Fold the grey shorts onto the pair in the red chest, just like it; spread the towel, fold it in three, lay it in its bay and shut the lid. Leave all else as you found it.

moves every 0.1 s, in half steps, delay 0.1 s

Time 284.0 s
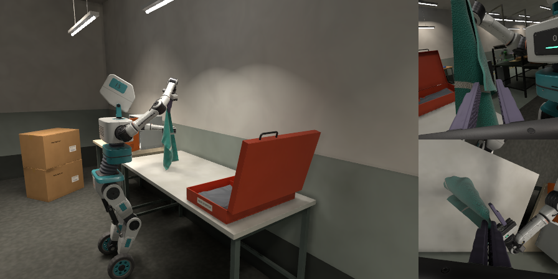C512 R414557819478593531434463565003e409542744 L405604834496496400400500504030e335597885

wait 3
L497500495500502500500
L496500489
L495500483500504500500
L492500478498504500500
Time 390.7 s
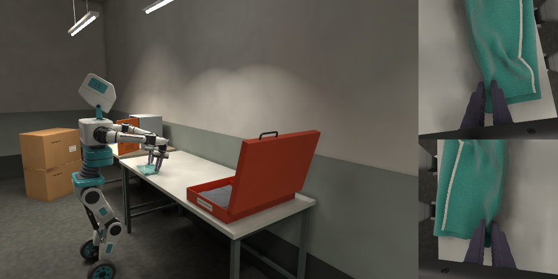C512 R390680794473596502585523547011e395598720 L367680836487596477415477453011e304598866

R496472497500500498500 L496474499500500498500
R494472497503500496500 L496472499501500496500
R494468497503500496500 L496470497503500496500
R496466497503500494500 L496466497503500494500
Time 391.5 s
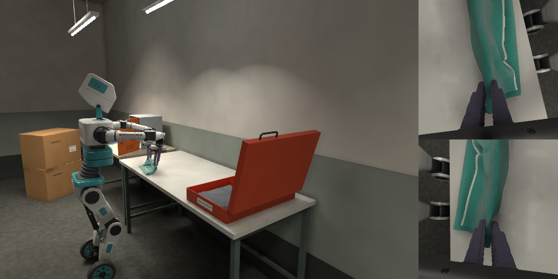C512 R388665793481598506586514548011e396589714 L365666835495598481414486452011e298590871

R496456499503500493500 L494456497503500493500
R496456499504500491500 L494456497504500491500e482470511
R496456497504500491500 L496456499506502491500
R496456497506500491500 L498456500506502491500
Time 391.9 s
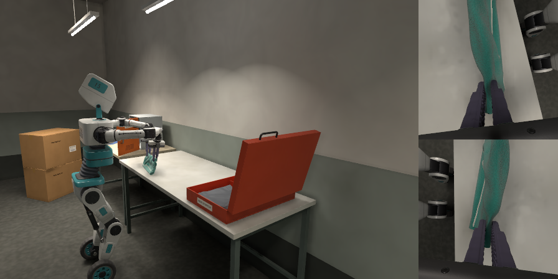C512 R387655792487599509587507549011e396583711 L364656834501599485413494451011e294583873

R498456500506500491500 L498454500504500491500
R498456498504500491500 L496456497504500491500
R498464498504500491500 L496464497505500493500
R498474500503500493500 L498474500503500494500
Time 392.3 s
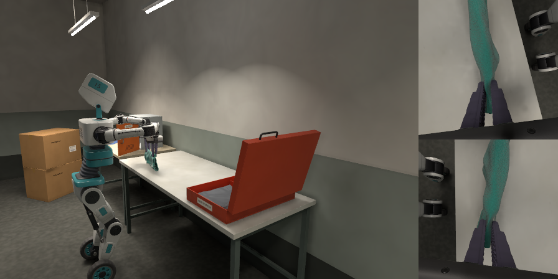C512 R386646792494599513587499549011e396578708 L363646834508599489413502451011e290579875

R500488500 L500486500
R500496500
hold
hold
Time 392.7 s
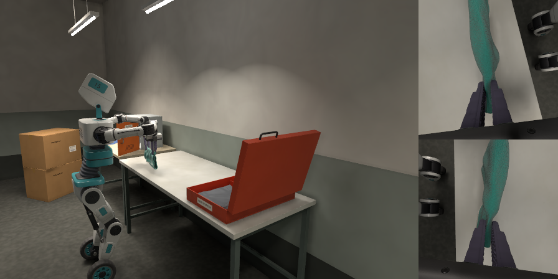C512 R386643792496599514587496549011e396577708 L363643834510599489413504451011e290578875

hold
hold
hold
hold
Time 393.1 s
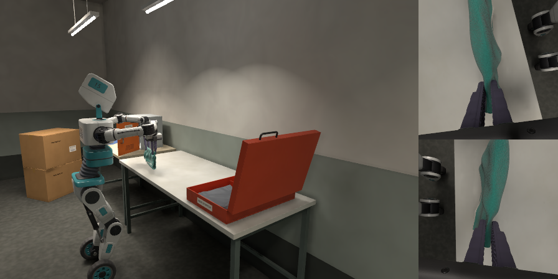C512 R386643792496599514587496549011e396577708 L363643834510599489413504451011e290578875

hold
hold
hold
hold
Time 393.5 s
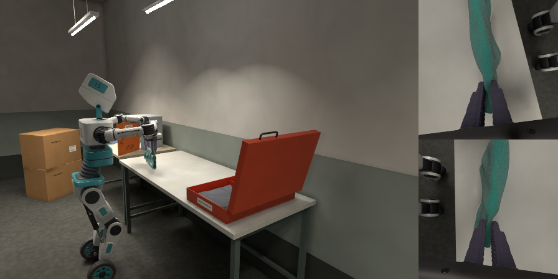C512 R386643792496599514587497549011e396577708 L363643834510599489413503451011e290578875

hold
hold
hold
hold
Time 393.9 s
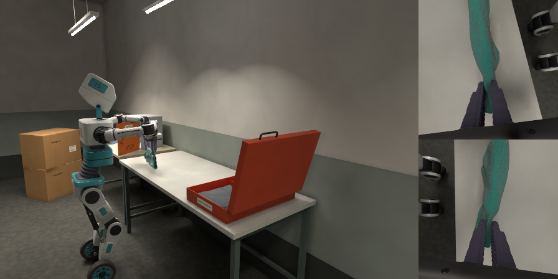C512 R386643792496599514587497549011e396577708 L363643834510599489413503451011e290578875

hold
hold
hold
hold
